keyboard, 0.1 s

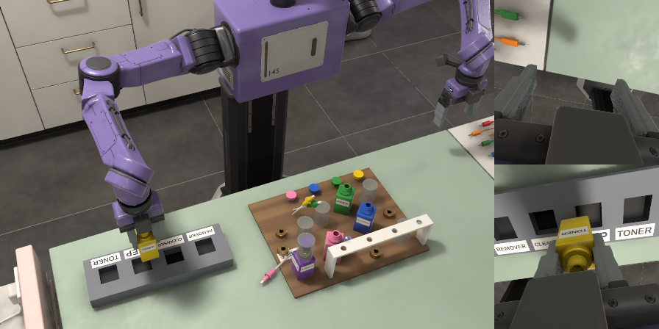R -225 994 709, 1 100 1, -93 1 -37, 39. L 562 990 1110, 0 100 0, -91 0 -41, 94. Base. Camera 1971, 0 73 68, 100 0 0

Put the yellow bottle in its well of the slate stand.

R> a19 f3 s9 e1 x39
